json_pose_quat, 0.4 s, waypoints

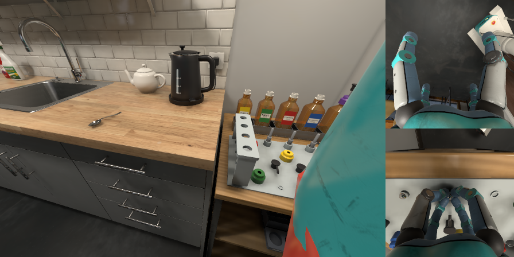R 37 -502 20, 0 0 -100, 96 -27 0, 9, tips 0 -10 123, 12 0 123, 0 12 123, -11 0 123. L 507 315 291, 0 0 -100, 0 -100 0, 126, tips 0 73 123, 73 0 123, 0 -73 123, -73 0 123. Base. Head -47 33. Camera 136 -65 414, 57 -61 -54, -73 -68 0
{"right": {"position": [0.037, -0.502, 0.020], "rotation": [0.001, -0.796, -0.605, 0.001], "gripper": 0.009, "thumb": [0.000, -0.010, 0.123], "index": [0.012, 0.000, 0.123], "middle": [0.000, 0.012, 0.123], "ring": [-0.011, 0.000, 0.123]}, "left": {"position": [0.507, 0.315, 0.291], "rotation": [0.000, 1.000, 0.000, -0.001], "gripper": 0.126, "thumb": [0.000, 0.073, 0.123], "index": [0.073, 0.000, 0.123], "middle": [0.000, -0.073, 0.123], "ring": [-0.073, 0.000, 0.123]}, "base": [0.000, 0.000, 0.000], "head": [-0.821, 0.575]}

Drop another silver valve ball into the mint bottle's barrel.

{"right": {"position": [0.053, -0.519, 0.059], "gripper": 0.000, "thumb": [0.000, -0.003, 0.119], "index": [0.003, 0.000, 0.119], "middle": [0.000, 0.002, 0.118], "ring": [-0.001, 0.000, 0.117]}}
